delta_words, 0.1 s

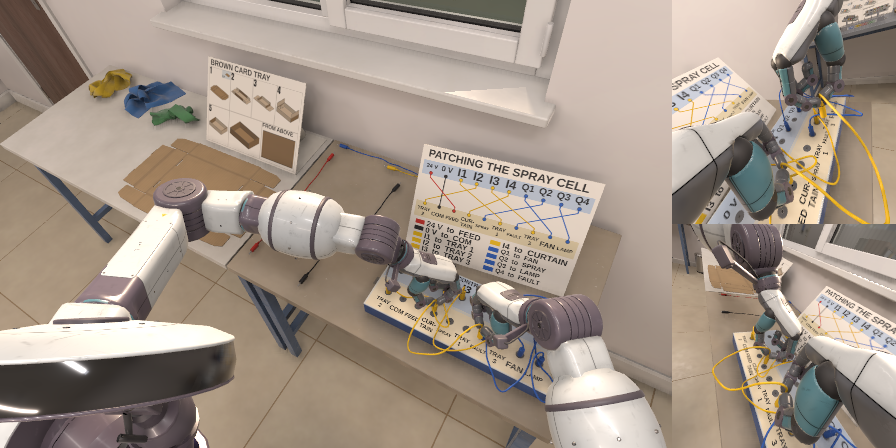R 184 935 423, -19 98 -6, -21 2 98, 0, tips 24 44 134, 28 65 136, 9 55 79. L 102 986 517, 2 98 -19, -98 -2 -21, 0, tips 24 -44 134, 28 -65 136, 9 -55 80. Base. Camera 1084, -11 78 62, 99 14 0

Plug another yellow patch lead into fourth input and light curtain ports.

R right 0t500505498i501495497m500500500 L down 6 away 1t500496498i501505497m500500500 B500500500
